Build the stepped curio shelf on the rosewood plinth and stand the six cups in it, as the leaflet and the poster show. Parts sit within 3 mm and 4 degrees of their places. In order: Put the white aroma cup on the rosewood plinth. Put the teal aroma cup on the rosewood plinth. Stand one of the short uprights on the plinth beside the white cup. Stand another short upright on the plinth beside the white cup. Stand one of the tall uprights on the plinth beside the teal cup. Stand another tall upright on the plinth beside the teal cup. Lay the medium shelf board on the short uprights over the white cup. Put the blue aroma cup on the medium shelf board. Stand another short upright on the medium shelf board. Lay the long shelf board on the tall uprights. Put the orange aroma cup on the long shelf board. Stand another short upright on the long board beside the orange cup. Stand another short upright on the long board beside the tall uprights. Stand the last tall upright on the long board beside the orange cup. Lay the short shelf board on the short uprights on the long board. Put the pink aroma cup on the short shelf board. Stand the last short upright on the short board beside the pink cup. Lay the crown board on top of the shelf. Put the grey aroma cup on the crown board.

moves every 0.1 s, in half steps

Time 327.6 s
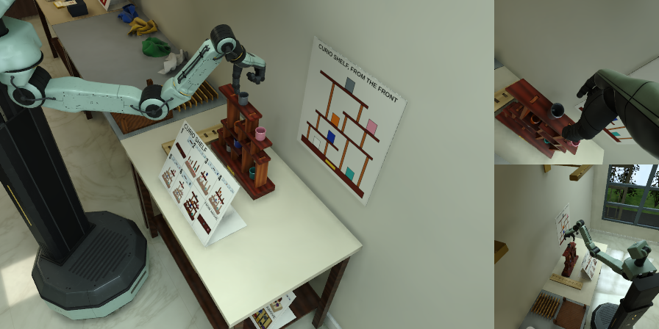C546 R512715559501600499577500564053t519507649i519605650m508552589r487549580e431718533

R532440447
R530450453
R525462463
R519472473
R511484484
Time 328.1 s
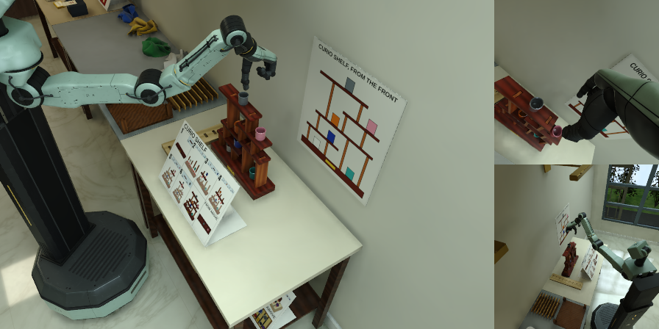C546 R519703547500600499577500564053t519507649i519605650m508552589r487549580e432699526

R504494494
R500500500500500498500
hold
R500500500
hold
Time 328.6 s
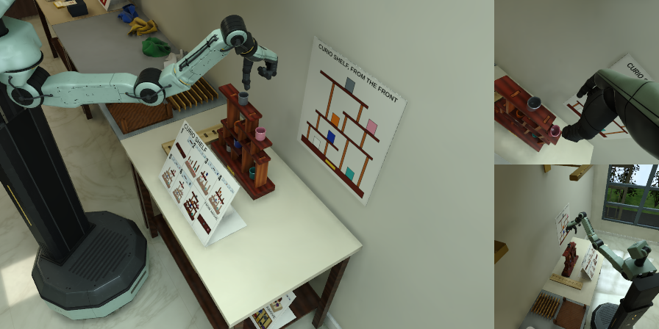C546 R520702546501600499577499564053t519507649i519605650m508552589r487549580e432698526

hold
hold
hold
hold
hold
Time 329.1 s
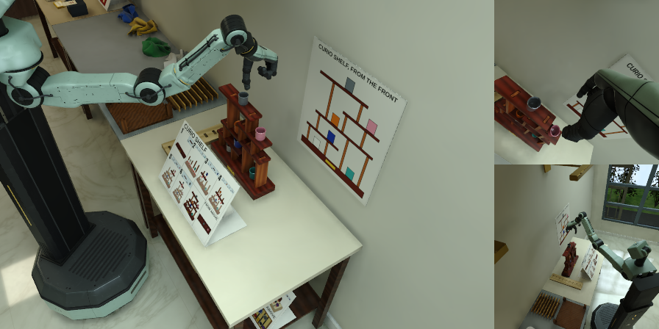C546 R520702546501600499577499564053t519507649i519605650m508552589r487549580e432698526

hold
hold
hold
hold
hold
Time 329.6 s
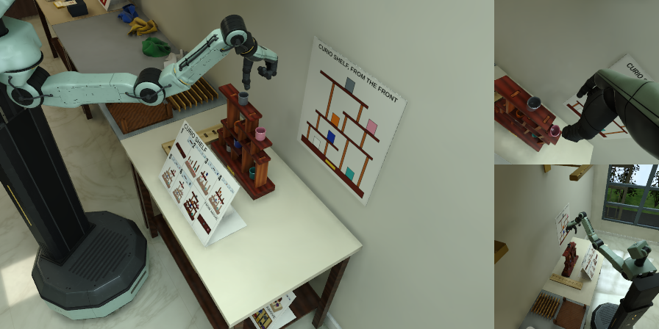C546 R520702546501600499577499564053t519507649i519605650m508552589r487549580e432698526

done
